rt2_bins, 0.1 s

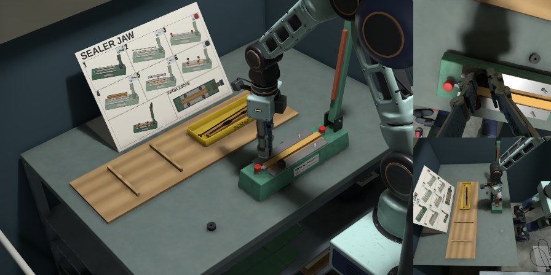R 462 15 89, 1 0 -100, 49 -87 0, 19. Base. Camera -523 875 1151, 65 -45 -61, -61 -79 -8

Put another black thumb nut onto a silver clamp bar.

0 128 128 128 127 127 82 235 128 128 128
